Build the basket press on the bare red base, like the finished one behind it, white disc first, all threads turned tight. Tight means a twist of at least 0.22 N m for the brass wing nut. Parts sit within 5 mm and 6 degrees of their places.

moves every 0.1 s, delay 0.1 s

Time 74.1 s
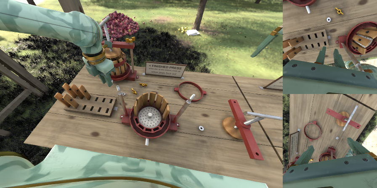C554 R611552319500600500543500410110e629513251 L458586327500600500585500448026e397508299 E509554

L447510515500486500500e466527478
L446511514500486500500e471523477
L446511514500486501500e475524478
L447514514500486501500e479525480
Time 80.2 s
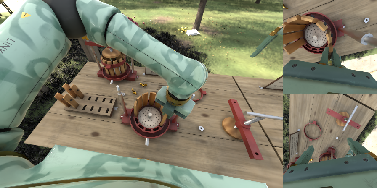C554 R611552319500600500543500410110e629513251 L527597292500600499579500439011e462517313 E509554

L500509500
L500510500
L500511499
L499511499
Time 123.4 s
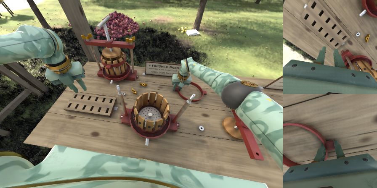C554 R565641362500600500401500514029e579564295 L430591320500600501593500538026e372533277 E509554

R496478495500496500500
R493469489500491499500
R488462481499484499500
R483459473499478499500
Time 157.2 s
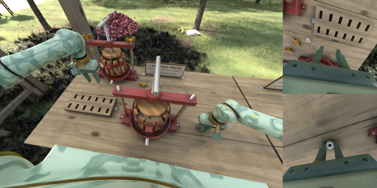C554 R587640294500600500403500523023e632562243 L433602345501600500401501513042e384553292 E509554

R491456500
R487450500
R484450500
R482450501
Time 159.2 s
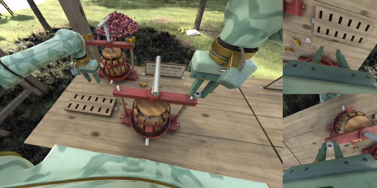C554 R544563296500600499403500523023e611533283 L433602345501600500401501513042e384553292 E509554

hold
R501501501
R502502503
R501502504
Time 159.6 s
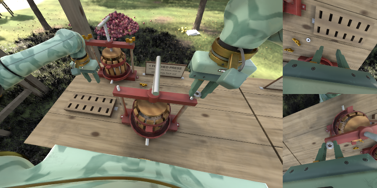C554 R545563296500600500403500523023e611534283 L433602345501600500401501513042e384553292 E509554

R501502504
R501502504
R502502504
R502503503
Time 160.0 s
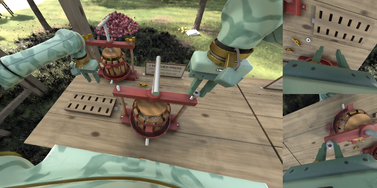C554 R545565299500600499403500523023e611534283 L433602345501600500401501513042e384553292 E509554

R501504502
R500505500
R500505499
R500504499
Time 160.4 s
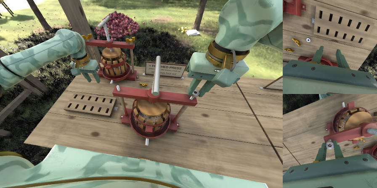C554 R546567300500600500403500523023e612535282 L433602345501600500401501513042e384553292 E509554

R500504500
R500504500
R500504500
R500504499
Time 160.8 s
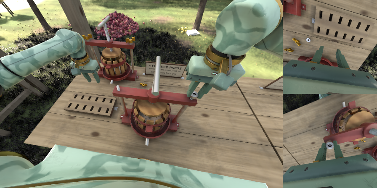C554 R546569300500600499403500523023e612536282 L433602345501600500401501513042e384553292 E509554

R500504499
R500504500
R500504500
R500504499
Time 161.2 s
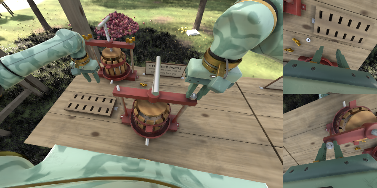C554 R546571300500600500403500523023e612538282 L433602345501600500401501513042e384553292 E509554

R500505499
hold
hold
R500500500500500500513
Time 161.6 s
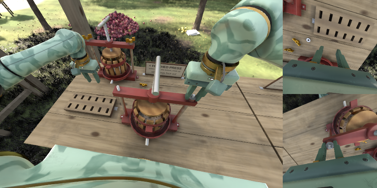C554 R546573300500600500403500523023e612539282 L433602345501600500401501513042e384553292 E509554

hold
R500499500
R500492499 L505503500500501500500
R500482499 L511506502
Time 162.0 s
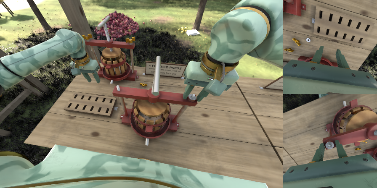C554 R546573300500600500403500523036e612539282 L433602345501600500401501513042e384553292 E509554

R504469500 L521512504500502500500
R510457501 L532518506500503500503
R526465501 L538522507500503500500
R543482500 L539523507500503501500
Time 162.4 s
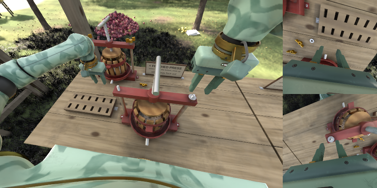C554 R547562300500600500403500523036e613530281 L441607347501600500401501515042e391557297 E509554

R551500500 L539524507501504501500
R551514501 L538526507501504500500
R549522501 L534530506500503500500
R548524500501501500500 L528532506501502500500
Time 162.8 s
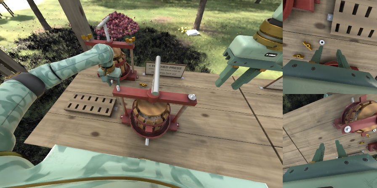C554 R568558301500600499403500523036e626528265 L460619350500600499402500521045e404565305 E509554

R548525500 L517527503
R549525500 L507519501
R549523501 L501511500
R549521501
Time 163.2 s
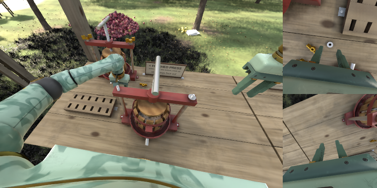C554 R590569301499600500403499523036e635534247 L468631352500600500403500523045e413571306 E509554

R551516502
R553510503
R553499503501500499500
R550489504
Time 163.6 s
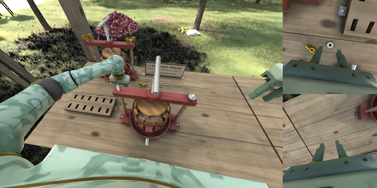C554 R613576302499600499403500523036e638536235 L468632352500600500403500523045e413572306 E509554

R539486503
R526488502
R513492502
R504497501
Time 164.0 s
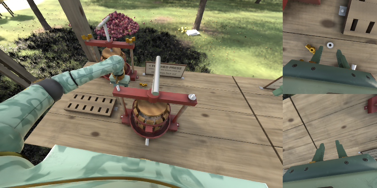C554 R631572303499600500403499523036e638535233 L468632352500600500403500523045e413572306 E509554

hold
hold
L500505499
L500511499
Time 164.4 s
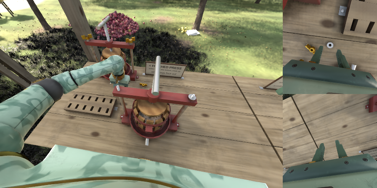C554 R632571303500600500403500523036e638535233 L468632352500600500403500523045e413572306 E509554

L500519500
L500524500
L499521499499501499500
L499514499
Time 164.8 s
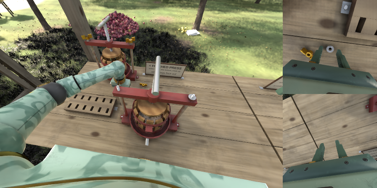C554 R632571303500600500403500523036e638535233 L468641352500600500403500523045e415576304 E509554

L500507499500500500500
hold
hold
L500499500501500500460
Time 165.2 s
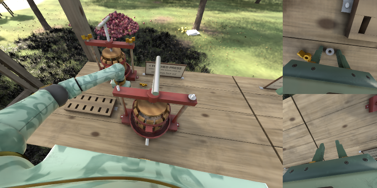C554 R632571303500600500403500523036e638535233 L468644352500600499403500524045e416577304 E509554

L500499500501500500460
L500500500500500500466
hold
L500498499
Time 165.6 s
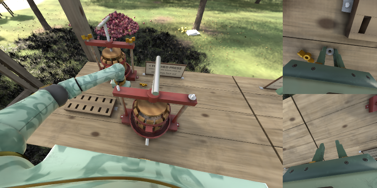C554 R632571303500600500403500523036e638535233 L468644352500600500403500524023e416577304 E509554

L500491499
L499480499
L501466494
L502455488
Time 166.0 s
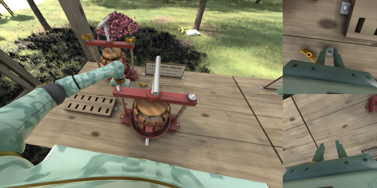C554 R632571303500600500403500523036e638535233 L468638351500600500403500524023e414576304 E509554

L503450484
L504450480
L504451478
L504450477
